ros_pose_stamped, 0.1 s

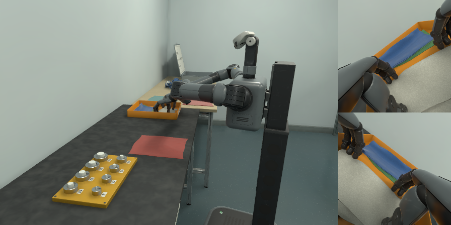R 649 -351 29, 15 11 -98, 94 28 17, 61, tips 17 6 123, 27 83 124, 6 83 125, -16 83 121. L 626 -188 29, 18 -5 -98, -97 -15 -17, 58, tips 17 -8 123, 27 -82 125, 6 -82 125, -16 -82 121. Base. Camera -72 1352 523, 37 -89 -28, -92 -39 2
right_pose: {position: {x: 0.6495, y: -0.3508, z: 0.0292}, orientation: {x: 0.593, y: 0.800, z: 0.088, w: 0.026}}
right_gripper: {position: 0.0606}
right_thumb: {thumb_x: 0.0172, thumb_y: 0.0055, thumb_z: 0.1230}
right_index: {index_x: 0.0268, index_y: 0.0827, index_z: 0.1245}
right_middle: {middle_x: 0.0056, middle_y: 0.0826, middle_z: 0.1246}
right_ring: {ring_x: -0.0158, ring_y: 0.0829, ring_z: 0.1209}
left_pose: {position: {x: 0.6255, y: -0.1882, z: 0.0292}, orientation: {x: -0.752, y: 0.652, z: -0.087, w: 0.039}}
left_gripper: {position: 0.0578}
left_thumb: {thumb_x: 0.0166, thumb_y: -0.0075, thumb_z: 0.1234}
left_index: {index_x: 0.0267, index_y: -0.0820, index_z: 0.1250}
left_middle: {middle_x: 0.0056, middle_y: -0.0817, middle_z: 0.1249}
left_ring: {ring_x: -0.0157, ring_y: -0.0823, ring_z: 0.1214}
base: {forward: 0.0000, left: 0.0000, turn_left: 0.000}

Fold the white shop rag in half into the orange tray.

right_pose: {position: {x: 0.6525, y: -0.3506, z: 0.0270}, orientation: {x: 0.593, y: 0.800, z: 0.088, w: 0.026}}
right_gripper: {position: 0.0722}
right_thumb: {thumb_x: 0.0161, thumb_y: -0.0023, thumb_z: 0.1223}
right_index: {index_x: 0.0268, index_y: 0.0870, index_z: 0.1244}
right_middle: {middle_x: 0.0056, middle_y: 0.0880, middle_z: 0.1246}
right_ring: {ring_x: -0.0158, ring_y: 0.0872, ring_z: 0.1209}
left_pose: {position: {x: 0.6288, y: -0.1880, z: 0.0279}, orientation: {x: -0.752, y: 0.652, z: -0.087, w: 0.040}}
left_gripper: {position: 0.0700}
left_thumb: {thumb_x: 0.0167, thumb_y: -0.0002, thumb_z: 0.1234}
left_index: {index_x: 0.0272, index_y: -0.0863, index_z: 0.1250}
left_middle: {middle_x: 0.0056, middle_y: -0.0878, middle_z: 0.1249}
left_ring: {ring_x: -0.0162, ring_y: -0.0866, ring_z: 0.1214}
base: {forward: -0.0001, left: 0.0000, turn_left: 0.000}
